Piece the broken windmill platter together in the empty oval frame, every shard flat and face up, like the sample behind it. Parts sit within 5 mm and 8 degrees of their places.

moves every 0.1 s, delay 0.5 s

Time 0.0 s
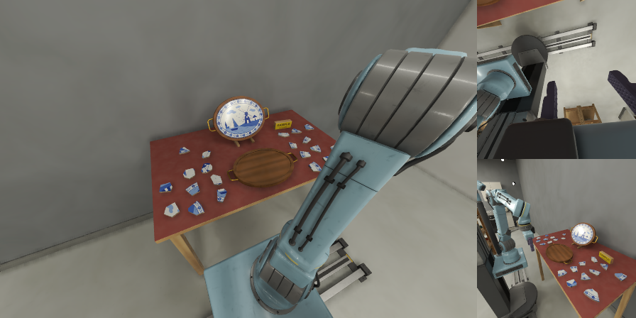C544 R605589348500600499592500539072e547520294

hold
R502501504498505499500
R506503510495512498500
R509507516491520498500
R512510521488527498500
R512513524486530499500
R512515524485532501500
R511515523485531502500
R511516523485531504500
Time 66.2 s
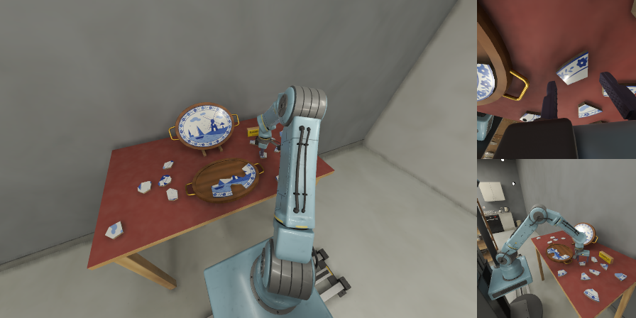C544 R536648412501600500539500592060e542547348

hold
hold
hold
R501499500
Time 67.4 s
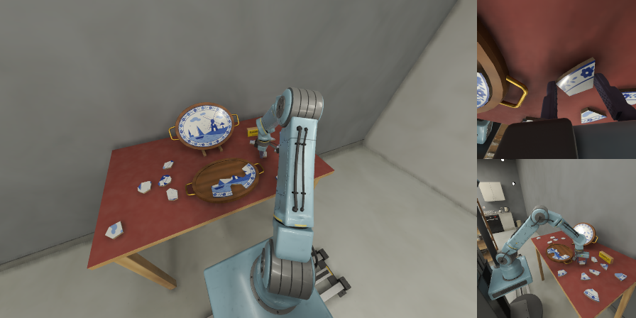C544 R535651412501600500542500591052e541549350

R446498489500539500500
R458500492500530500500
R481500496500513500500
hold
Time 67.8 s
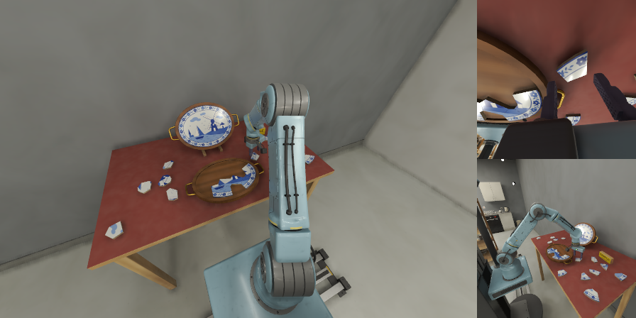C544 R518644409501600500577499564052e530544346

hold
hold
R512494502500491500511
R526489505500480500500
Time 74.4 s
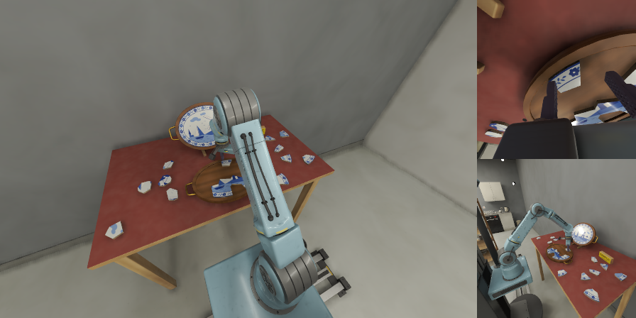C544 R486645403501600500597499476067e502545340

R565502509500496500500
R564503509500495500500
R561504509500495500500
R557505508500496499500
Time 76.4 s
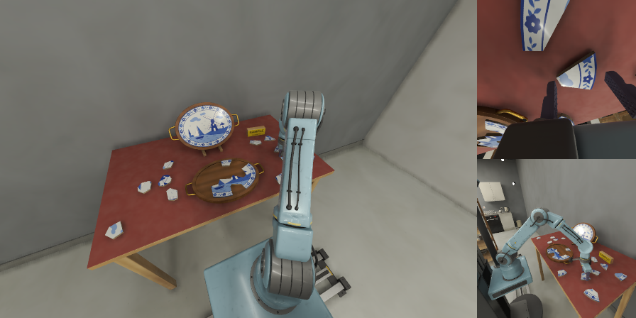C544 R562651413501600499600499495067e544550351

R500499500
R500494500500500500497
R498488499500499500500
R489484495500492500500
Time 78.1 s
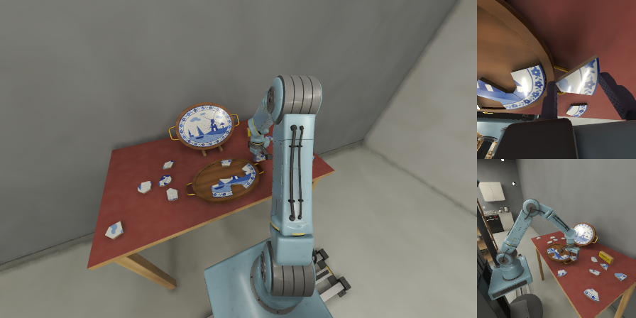C544 R522643396501600500568499573059e531537337

hold
hold
R500502501
R500505501
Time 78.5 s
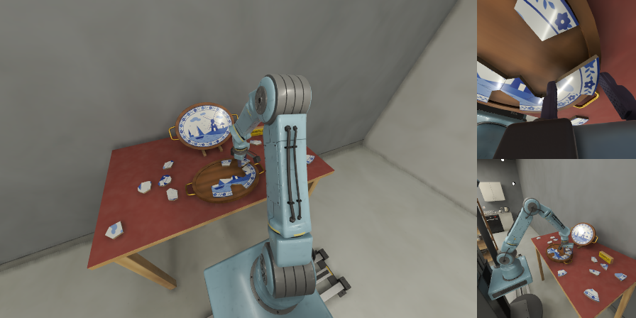C544 R504645390501600500537499593059e525537336

R500507501
R501507500
R502506500
R502505501
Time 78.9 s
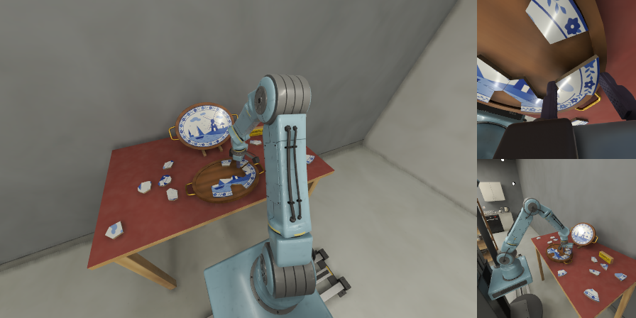C544 R503646389501600500536500593059e525537336

hold
hold
hold
R500500500500500500504
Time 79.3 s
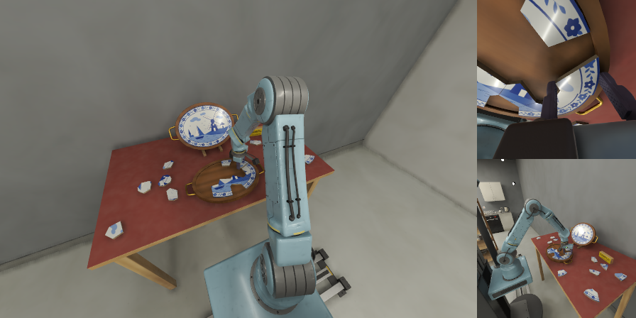C544 R504649389501600500536500593059e525538338

hold
hold
hold
R500497500
R500493500
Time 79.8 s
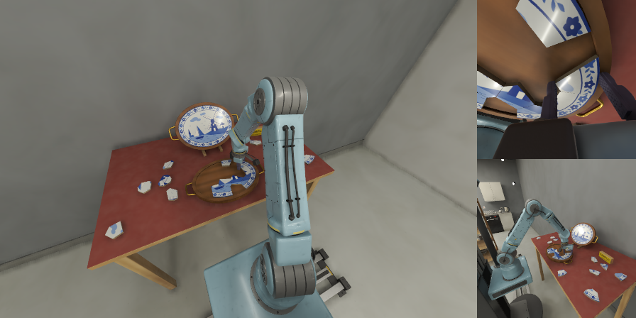C544 R504650389500600500536500593059e525538339

R505490504500505500485
R515489512500514500500
R527489523500525500500
R537491532500535500500
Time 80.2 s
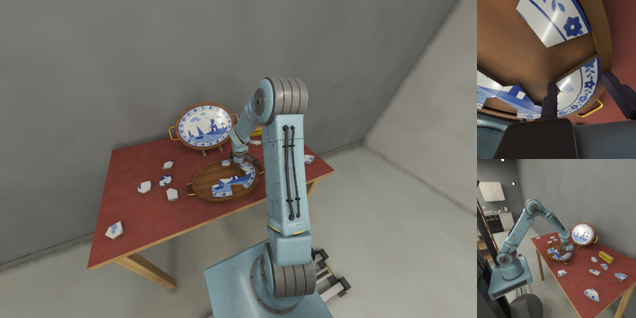C544 R504650389500600500536500593063e525539339

R544494538500540500500
R545496539500541500500
R545499540500542500500
R544501539500541500500
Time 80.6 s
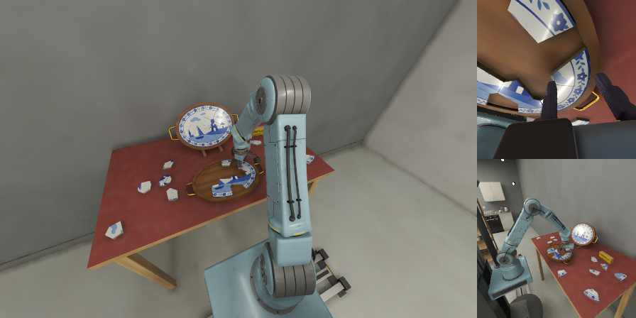C544 R507646392501600500545500589048e526537337

R545502539500541499500
R546502540500542500500
R544504539500540500500
R543505537500539500500
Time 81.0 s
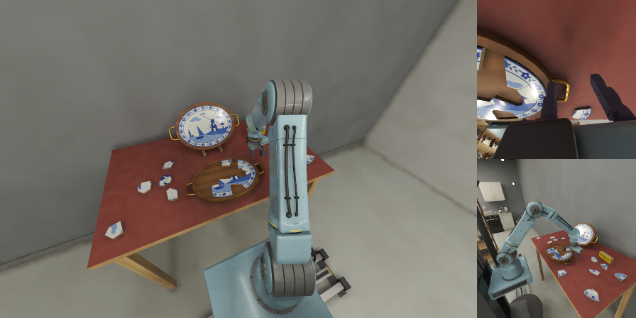C544 R525643407501600500587499550048e530542343

R535505530500533500500
R526504522500523500500
R515503513500514500500
R505502505
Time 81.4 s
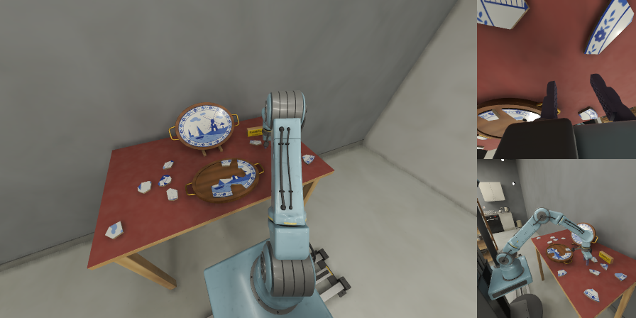C544 R545643424501600499599499488048e534553354

R501500501
hold
hold
R500508500
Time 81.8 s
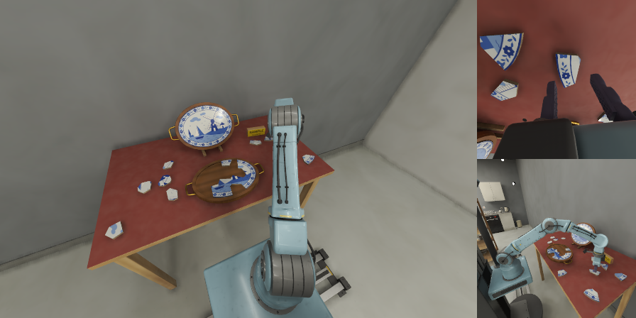C544 R561645438501600499581499442048e539568364

R500516500501500499500
R500518500
R500514499500500500500
R500510500
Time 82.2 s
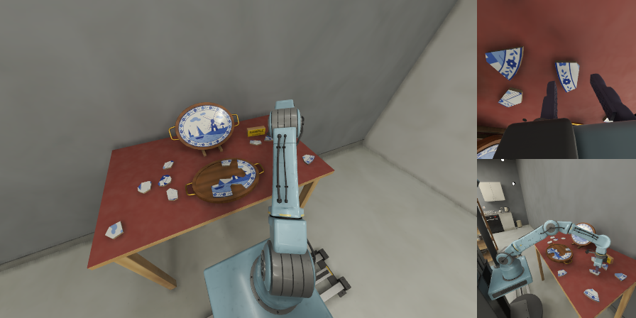C544 R562645439501600499579499438048e540569365

R500506500500500500489
hold
hold
hold
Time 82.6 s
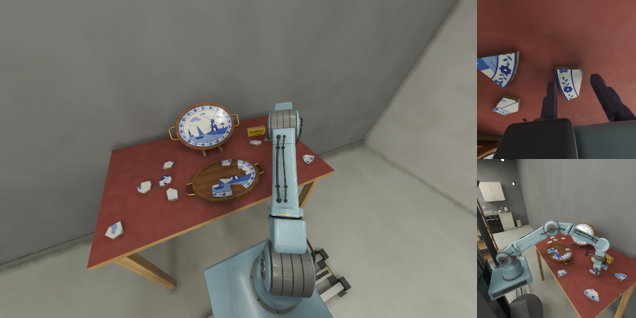C544 R562651439501600500579499438048e540571366

R500499500
R500494500
R498489499
R488486495500502500500
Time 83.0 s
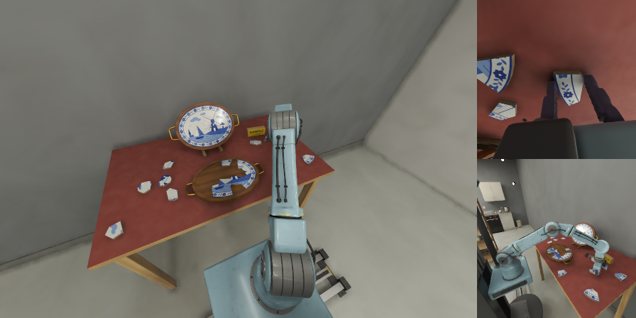C544 R562654439501600499579499438039e540572367

R474486489500504500500
R458486482500506500500
R448487476500508500500
R442490474500509500500
R442493474499509500500
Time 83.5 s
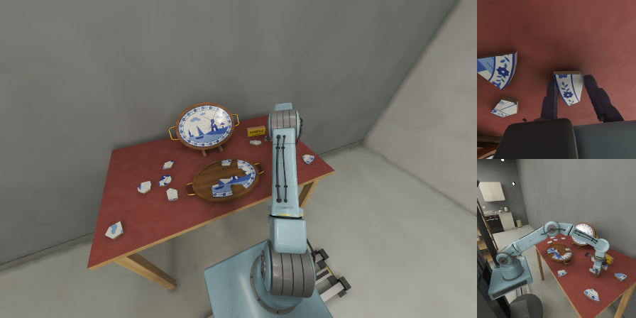C544 R562651439501600500579499438039e539571366

R441495474499509500500
R442497474500508500500
R442498474500508500500
R441500473499509500500
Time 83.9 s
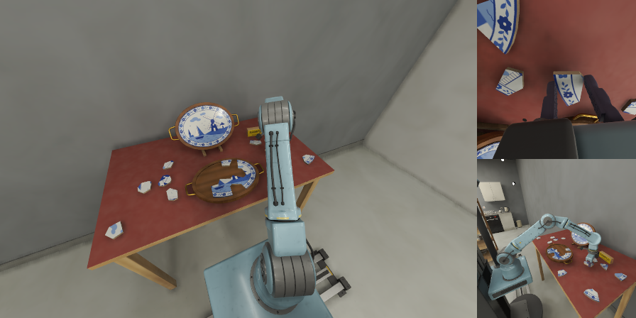C544 R545645431501600500573499431039e528560360

R442501474500509500500
R444502475500508500500
R444504475500508501500
R449505477499508501500
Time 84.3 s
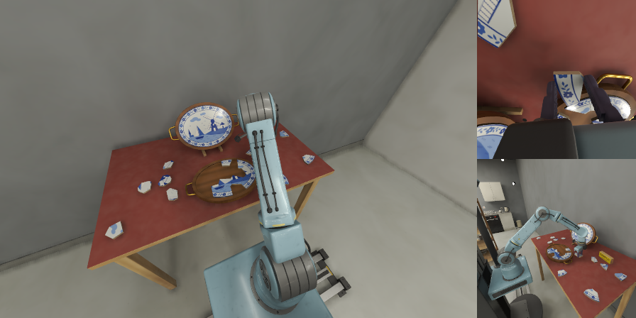C544 R519643420501600500563499422039e512551350

R462505483499506500500
R474505488500504500500
R487503494
hold
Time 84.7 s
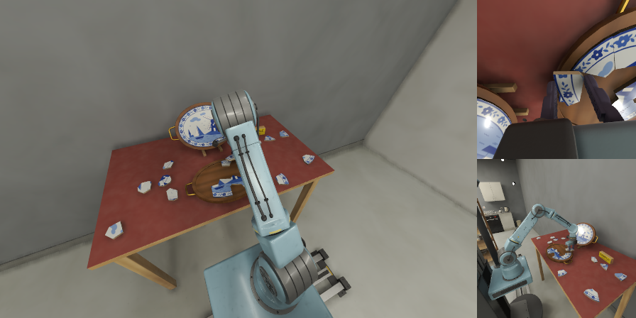C544 R493643409501600500552499414039e497548341

hold
hold
R500502500500501500500
R501504501
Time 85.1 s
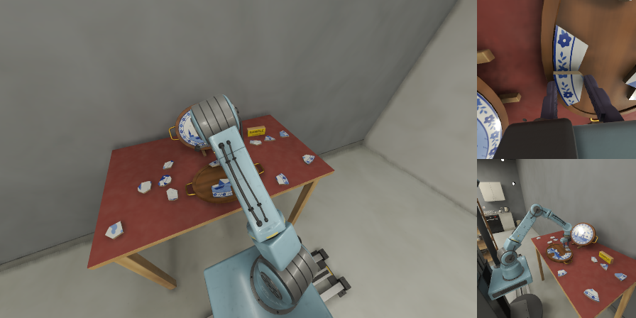C544 R476646401501600500543499410039e487548335

R501506500500501500500
R501507500
R500507501
R500505502
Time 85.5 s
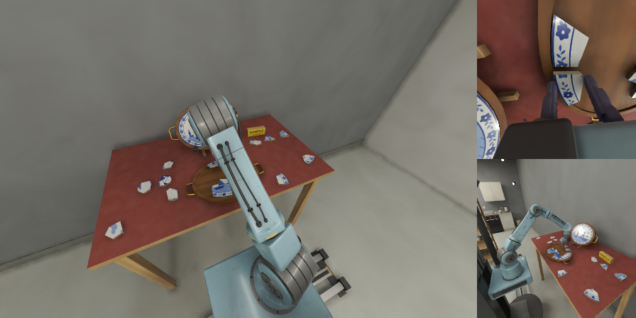C544 R475646401501600500543499410039e487549335

R500503501
R500501501
hold
hold
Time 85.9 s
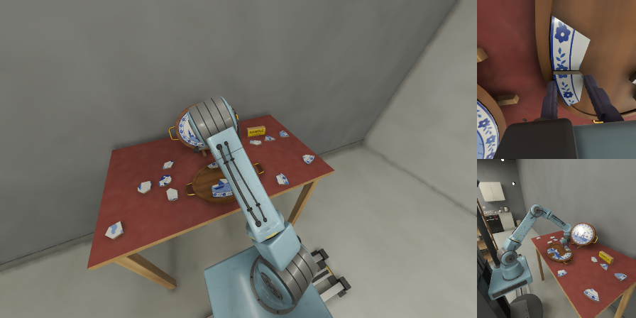C544 R475648401501600500542500409039e486550336

R500500501500500500504
hold
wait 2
R500498500
R499494501
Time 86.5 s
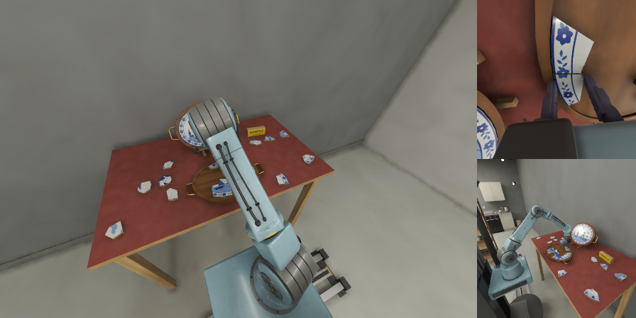C544 R475650401501600500542499409039e486550337

R503490504500494500507
R511489509500482500500
R521490516500470500500
R529492522500460500500
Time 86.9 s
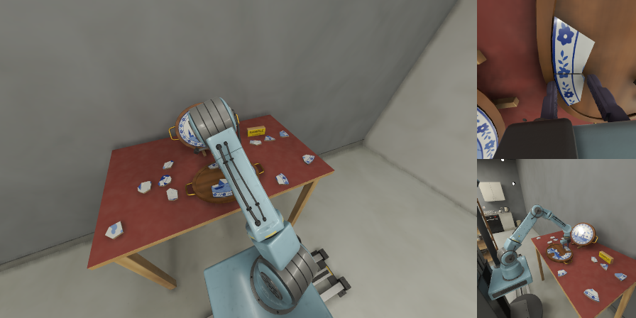C544 R475650401501600500542499409043e486551337

R534493525500454500500
R535495525500453500500
R536497526500452500500
R534499525500454500500
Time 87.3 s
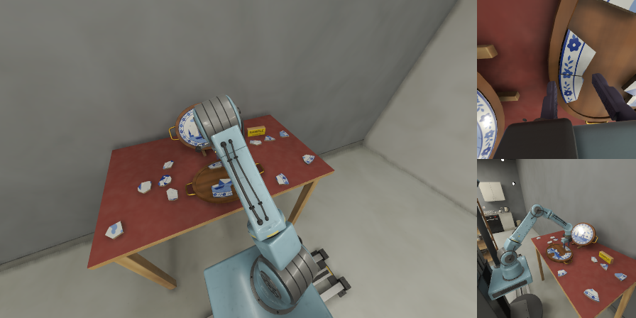C544 R478645404501600500558499418050e489549337

R534500525501454501500
R534501525500454501500
R534501525500454500500
R532502524501456500500
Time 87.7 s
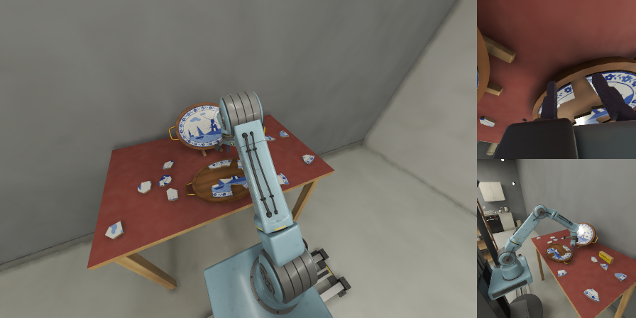C544 R493643415501600500597499474050e503549345

R532502523501457500500
R533503524500456500500
R532505523500457500500
R528505520501463500500e526520512
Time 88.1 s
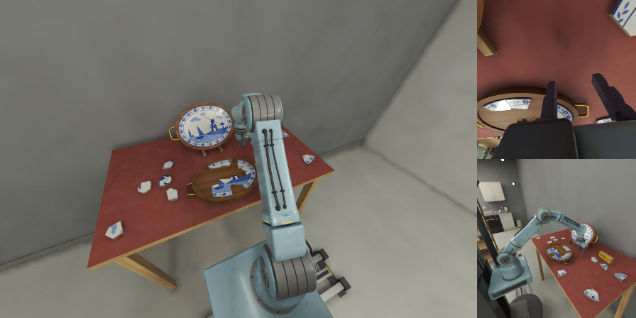C544 R508643426501600499590500543050e518554354

R521504515501472500500e520516509
R512502510500482500500
R504501504500492500500
hold
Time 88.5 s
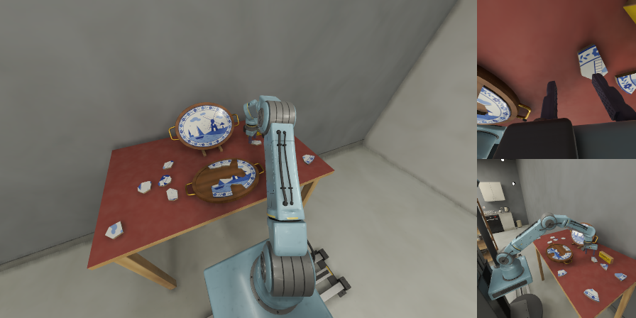C544 R523644436501600499544500590050e531562361

hold
hold
R500508500
R500516500
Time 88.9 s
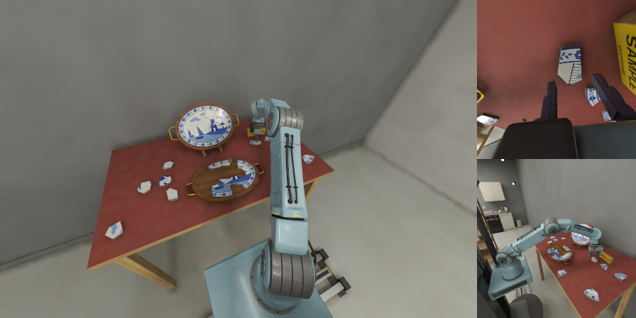C544 R531646442501600500508500600050e539569365

R500518500
R500514500
R500510500
R500506500501500500489
